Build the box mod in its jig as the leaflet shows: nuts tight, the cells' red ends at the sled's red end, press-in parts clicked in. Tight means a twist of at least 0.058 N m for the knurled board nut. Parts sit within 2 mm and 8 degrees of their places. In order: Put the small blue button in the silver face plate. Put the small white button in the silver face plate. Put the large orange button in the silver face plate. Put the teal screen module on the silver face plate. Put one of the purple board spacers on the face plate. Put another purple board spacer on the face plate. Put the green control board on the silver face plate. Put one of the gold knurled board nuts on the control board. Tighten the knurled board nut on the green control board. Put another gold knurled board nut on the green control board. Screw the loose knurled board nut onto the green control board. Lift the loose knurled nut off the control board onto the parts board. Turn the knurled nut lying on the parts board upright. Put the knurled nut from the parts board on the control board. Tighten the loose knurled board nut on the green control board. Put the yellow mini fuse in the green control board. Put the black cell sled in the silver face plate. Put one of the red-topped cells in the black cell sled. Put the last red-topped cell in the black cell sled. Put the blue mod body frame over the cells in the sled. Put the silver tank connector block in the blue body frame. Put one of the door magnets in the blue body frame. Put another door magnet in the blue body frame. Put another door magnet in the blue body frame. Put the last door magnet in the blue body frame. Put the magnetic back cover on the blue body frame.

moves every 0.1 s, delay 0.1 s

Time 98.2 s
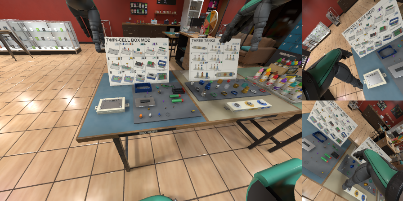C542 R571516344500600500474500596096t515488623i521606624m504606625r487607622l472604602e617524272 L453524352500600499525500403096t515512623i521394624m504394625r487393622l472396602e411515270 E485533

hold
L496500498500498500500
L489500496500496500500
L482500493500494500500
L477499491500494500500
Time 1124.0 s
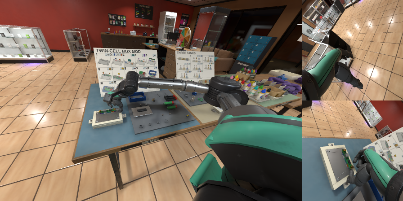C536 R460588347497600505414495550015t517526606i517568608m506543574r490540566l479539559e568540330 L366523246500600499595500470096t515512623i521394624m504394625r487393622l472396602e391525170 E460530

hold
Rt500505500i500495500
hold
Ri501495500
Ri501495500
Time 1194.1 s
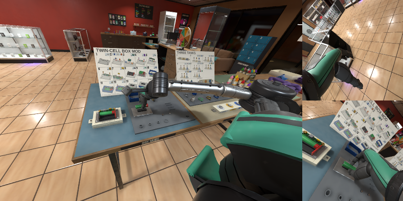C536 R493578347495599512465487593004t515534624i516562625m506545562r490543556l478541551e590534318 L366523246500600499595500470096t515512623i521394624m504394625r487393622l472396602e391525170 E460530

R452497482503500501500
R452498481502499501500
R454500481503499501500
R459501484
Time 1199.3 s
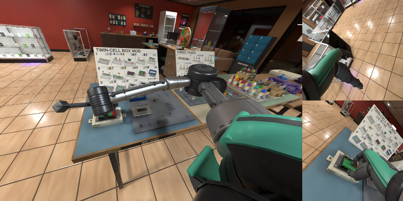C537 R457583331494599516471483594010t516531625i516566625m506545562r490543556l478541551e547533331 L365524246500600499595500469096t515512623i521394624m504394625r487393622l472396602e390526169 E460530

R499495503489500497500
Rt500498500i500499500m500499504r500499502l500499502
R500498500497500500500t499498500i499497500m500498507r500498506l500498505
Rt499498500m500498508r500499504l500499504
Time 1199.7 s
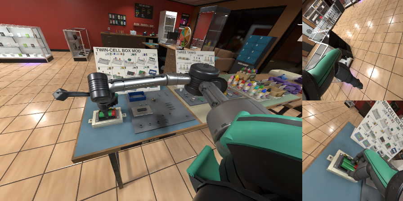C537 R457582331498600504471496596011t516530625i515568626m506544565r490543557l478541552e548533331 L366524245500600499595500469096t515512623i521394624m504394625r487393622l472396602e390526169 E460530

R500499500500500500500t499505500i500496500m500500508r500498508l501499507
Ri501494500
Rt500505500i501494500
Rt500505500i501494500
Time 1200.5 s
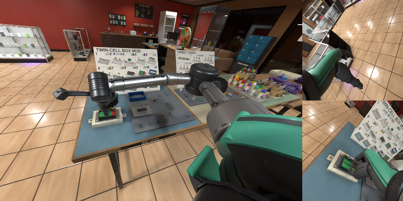C537 R457582331498600503471496596000t515538624i516556625m506543574r490540566l479539559e548532331 L365524245500600499595500469096t515512623i521394624m504394625r487393622l472396602e390526169 E460530

Rt500506498i501494498m500500498r500501498l500500498
Rm500500497r500500497l500500497
Rm500500497
Rm500500497r500500497l501501498
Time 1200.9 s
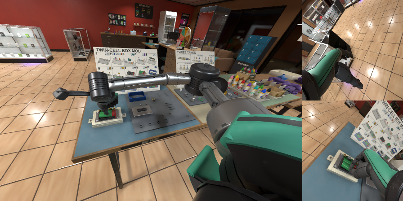C537 R457582331498600503471496596000t515541623i517553624m506544571r490540563l478539556e548532331 L365524246500600499595500469096t515512623i521394624m504394625r487393622l472396602e390526169 E460530

Rm500500497l501501498
Rm500500497r500501498l500501498
Rr500501498
R500501500
R500502500
R500504500
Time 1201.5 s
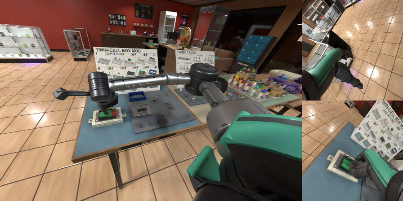C537 R457582331498600503471496596000t515541623i517553624m506544568r490541560l478541554e548533331 L365524245500600499595500469096t515512623i521394624m504394625r487393622l472396602e390526169 E460530

R500505500
R500506500
R500507500
R500509500
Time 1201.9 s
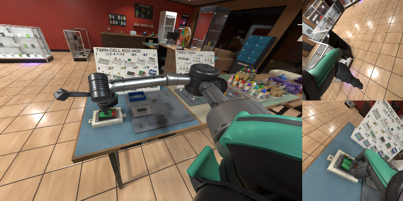C537 R457582332498600504471496596000t515541623i517554624m506544568r490541560l478541554e548533331 L365524245500600499595500469096t515512623i521394624m504394625r487393622l472396602e390526169 E460530

R500510500
R500510500
hold
hold
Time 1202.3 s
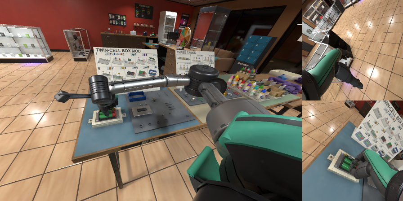C537 R457584332498600504471496596000t514541623i516554624m506544568r490541560l478541554e548534331 L365524246500600499595500469096t515512623i521394624m504394625r487393622l472396602e390526169 E460530

R501499500
R501493501t501503500
R504489507t500492502i499507501m500500501r500500501l501500501
R509487515t500473503i498527503m500500502r500500502l501498503
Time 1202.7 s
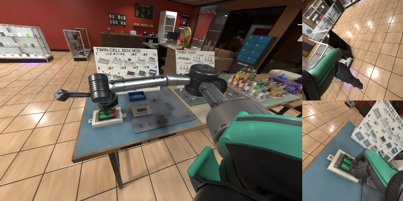C537 R457582332498600503471496596000t515541623i517553624m506544568r490541560l478541554e548533331 L365524246500600499595500469096t515512623i521394624m504394625r487393622l472396602e390526169 E460530

R516489526500499500500t500461501i498538501m500501504e522493497
R521492534t500467500i499532500r500500502l500500502
R523496538500499500500m500500504r500500502l500500502
R522498538500499500500m500499503r500500502
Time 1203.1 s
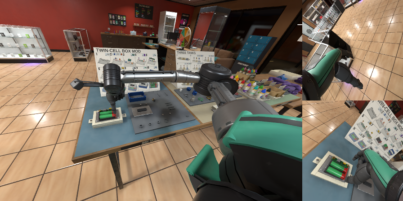C536 R464578347498600503468496595052t515502625i514593626m506544572r490541563l479539557e559531332 L366523246500600499595500470096t515512623i521394624m504394625r487393622l472396602e391525170 E460530

R522499539500499500500r500500502l500500502
R522500539500499500500r500500502
R523502538
R523503538500499500500r500499501
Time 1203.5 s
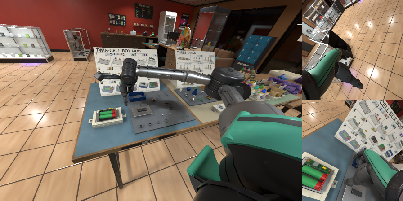C536 R473578363498600503467497594054t515500625i515594626m506543574r490541565l478539559e568532330 L366523246500600499595500470096t515512623i521394624m504394625r487393622l472396602e391525170 E460530

R523504538r500499501
R522506537501499500500
R519507533501499500500e510500496
R516508527
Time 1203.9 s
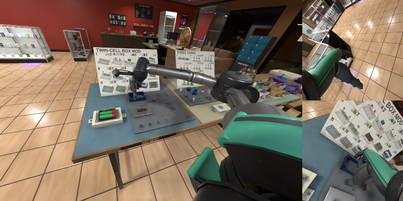C536 R481580377498600503466497594054t515500625i515594626m506543574r490540566l478539559e572534328 L366523246500600499595500470096t515512623i521394624m504394625r487393622l472396602e391525170 E460530

R511507519
R507508511500499500500
R503505505
hold
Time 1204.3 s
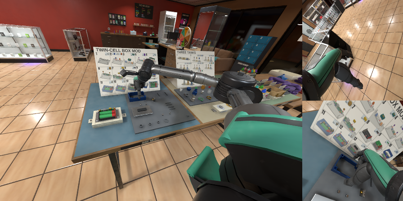C537 R486584382498600503466497594054t515500625i515594626m506543574r490540566l478539559e575535324 L365524245500600499595500469096t515512623i521394624m504394625r487393622l472396602e390526169 E460530

hold
hold
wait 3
R498505501
R495510501500501500500t500502500i500499500
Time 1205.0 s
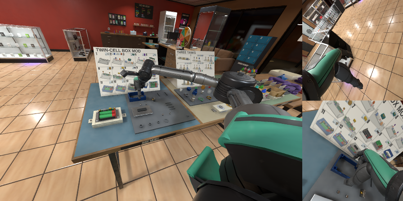C537 R486584383498600503465497594054t515500625i515594626m506543574r490540566l478539559e574535325 L366524245500600499595500469096t515512623i521394624m504394625r487393622l472396602e390526169 E460530

R496512501t500503500i500498500
R499510501t501509501i501492501m500500498r500501498l501500498
R500506500t501500500i501500500m500501500r499500500l501500500
Rt500506500i500495500m500500499r500500499
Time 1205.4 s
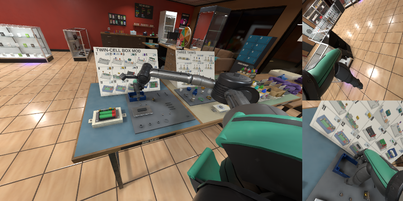C537 R485589383499600503466497594047t515505625i515589626m506543573r490540565l479539558e573536325 L366524245500600499595500469096t515512623i521394624m504394625r487393622l472396602e390526169 E460530

Rt500496499i500503499m500500501r500500501l500500501
Rt500499499i500501499
Rt500501500i500499500
Rt500510500i500490500m500500499r500500499l500500499
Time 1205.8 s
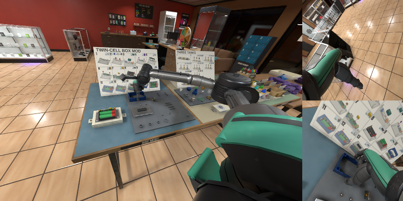C537 R485589383498600503466497594049t515503624i515591625m506544574r490540566l479539559e573536325 L365524246500600499595500469096t515512623i521394624m504394625r487393622l472396602e390526169 E460530

Rt500503500i500497500m500500501r500500501l500500501
R501500500
Rt500507500i500493500m500500499r500500499l500500499
Rt500514500i501486500m500500497r500500497l501500497
Rt500518499i501482500
Rm500500497r500500497l501501497
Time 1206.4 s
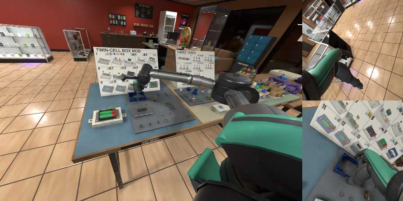C537 R485589383498600503466497594043t515507624i515588625m506544572r490540564l479539558e573536325 L365524245500600499595500469096t515512623i521394624m504394625r487393622l472396602e390526169 E460530

Rt500518499i501481499m500500497r500500497
Rm500500497r500500497l500500498
Rm500500497r500500497l500500498
Rm500500497r500500497l500500498
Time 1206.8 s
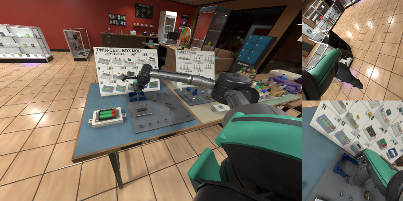C537 R485589383498600503466497594043t515508625i515587626m506544568r490540560l479540555e573536325 L365524246500600499595500469096t515512623i521394624m504394625r487393622l472396602e390526169 E460530

R500499500
R500496500m500500497r500501497l500501498
R499491499
R495486493
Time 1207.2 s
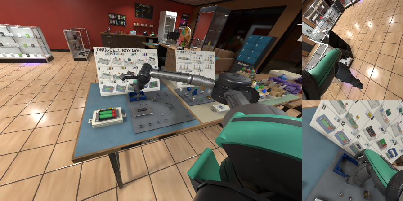C537 R485587383499600503466497594043t515507625i515587626m506544565r490541557l479541552e573536325 L366524246500600499595500469096t515512623i521394624m504394625r487393622l472396602e390526169 E460530

R490484484m500501498r499501499l500501499
R482483473
R476483464e490493504
R473485459t501519499r500502499e486492505
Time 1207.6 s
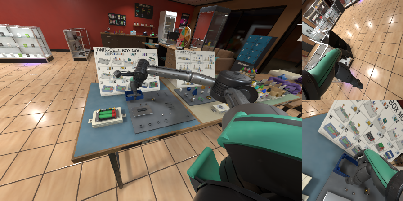C537 R479582375498600503466497594044t515507625i515587626m506545563r490542556l478542551e572535325 L365524245500600499595500469096t515512623i521394624m504394625r487393622l472396602e390526169 E460530

R473487459e482494506
R473489458e481493506
R473492458
R472493458
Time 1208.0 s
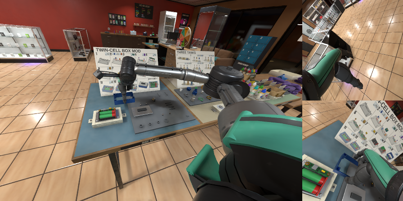C537 R467577355498600503466496594043t515508625i515587626m506545563r490543556l478542551e563531328 L365524246500600499595500469096t515512623i521394624m504394625r487393622l472396602e390526169 E460530

R473495458
R476498462
R480501469
R486504478
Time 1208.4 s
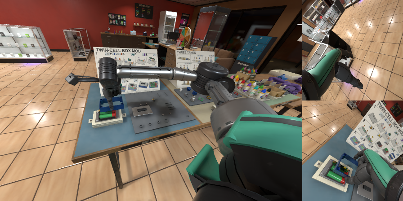C537 R458576341499600503466497594043t515508625i515587626m506545563r490543556l478542551e554531330 L365524245500600499595500469096t515512623i521394624m504394625r487393622l472396602e390526169 E460530

R491505486e489498501
R496504494
R499501498
hold
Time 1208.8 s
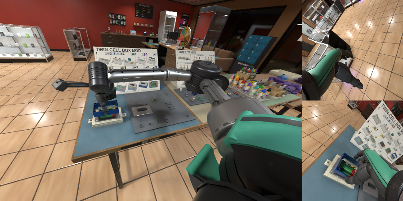C537 R455577336499600503466497594043t515508625i515587626m506545563r490543556l478542551e548530330 L366524245500600499595500469096t515512623i521394624m504394625r487393622l472396602e390526169 E460530

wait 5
Rt502519498
hold
hold
R500500500
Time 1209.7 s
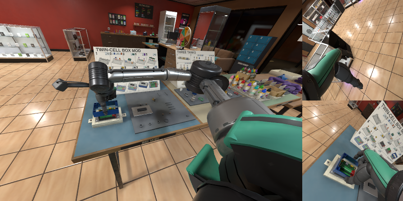C537 R455577336499600503466497594043t516508624i515587626m506545563r490543556l478542551e548530330 L366524245500600499595500469096t515512623i521394624m504394625r487393622l472396602e390525169 E460530

R500502499500500501500
R500503499
R500503499
R500502500
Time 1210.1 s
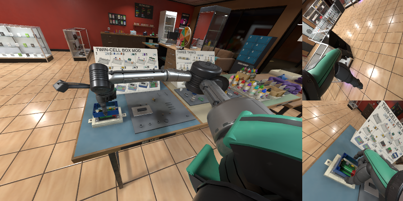C537 R455578336498600503466497594043t516508624i515587626m506545563r490543556l478542551e548531330 L366524245500600499595500469096t515512623i521394624m504394625r487393622l472396602e390526169 E460530

R500501500
R500501500
R500502499
R500502499
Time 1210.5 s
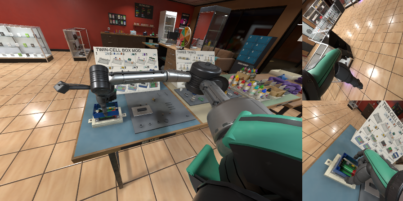C537 R455579336498600503466497594043t516508624i515587626m506545563r490543556l478542551e548531330 L366524245500600499595500469096t515512623i521394624m504394625r487393622l472396602e390525169 E460530

R500501500
R500502500
R500504500
R500505500
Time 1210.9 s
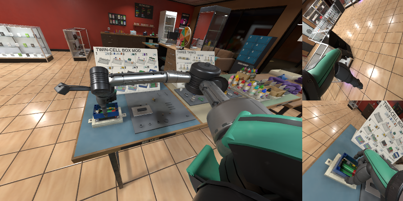C537 R455581336498600503466497594043t516508624i515587626m506545563r490543556l478542551e548532331 L366524245500600499595500469096t515512623i521394624m504394625r487393622l472396602e390525169 E460530

R500505500
R501505500
R501505500
R500505500
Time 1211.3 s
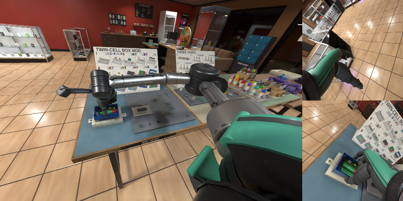C537 R455583336498600503466497594043t516508624i515587626m506545563r490543556l478542551e548533331 L366524245500600499595500469096t515512623i521394624m504394625r487393622l472396602e390525169 E460530

R500504499
R500503499
hold
hold
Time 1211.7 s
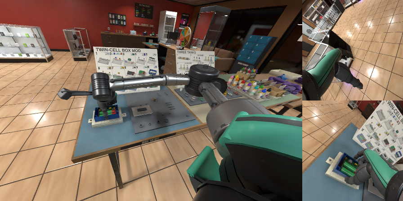C537 R455584336498600503466497594043t516508624i515587626m506545563r490543556l478542551e548533331 L366523245500600499595500469096t515512623i521394624m504394625r487393622l472396602e390525169 E460530

R500499500
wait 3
Rt500518499
hold
R500501500t501529496i502472496r500500501
R500502500t502538493i503463493
R500504500t503539492i504462492
R501506500t503540491i504462492r500500499
R501507500
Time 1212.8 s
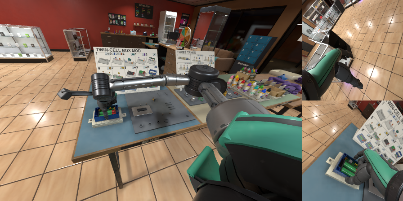C537 R454585336498600503466496594043t515508624i515586625m506545563r490543557l478542551e548534331 L366523245500600499595500469096t515512623i521394624m504394625r487393622l472396602e390526169 E460530

R500509500i504461492
R500510500
R501512500
hold
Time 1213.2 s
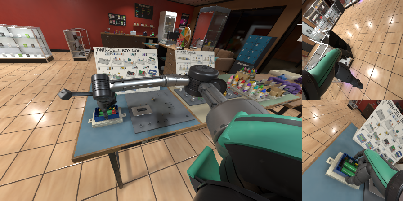C537 R454585336497600503467496594042t515509624i515587625m506545563r490543556l478542551e548534331 L366524245500600500595500469096t515512623i521394624m504394625r487393622l472396602e390526169 E460530

R501512500
hold
hold
R500513500
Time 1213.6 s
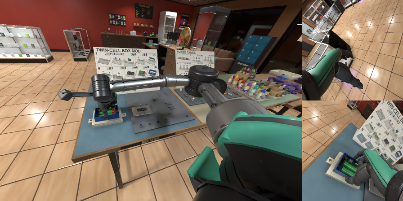C537 R454585336497600503467496594042t514509624i515587625m506545563r490543556l478542551e548534331 L366524246500600499595500469096t515512623i521394624m504394625r487393622l472396602e390526169 E460530

R500515500
hold
hold
hold
R501506500
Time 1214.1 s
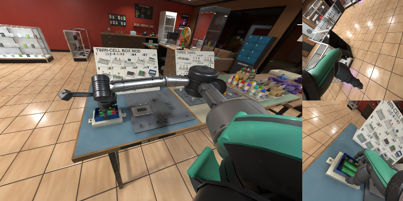C537 R454585336497600503467496594042t514509624i515587625m506545563r490543556l478542551e547535331 L365523246500600500595500469096t515512623i521394624m504394625r487393622l472396602e389526170 E460530

R501499500t503530496i503470496
R500499500500500499500t500510500i500489500
R500499500t499500500i499500500
Rt499500500i500502500
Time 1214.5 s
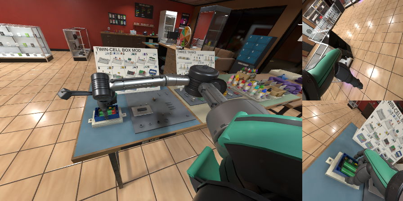C537 R455585336498600503467497594044t514507624i515587625m506545563r490543556l478542551e548534330 L366523245500600499595500469096t515512623i521394624m504394625r487393622l472396602e390525169 E460530

Rt500499500i500502500
Rt500499500i500502500
Rt500494500i500505500m500500502r500499501l500499501
Rt500493500i500506500m500499506r500499502l500500503
Rt501495500i500504500r500498506l501498505
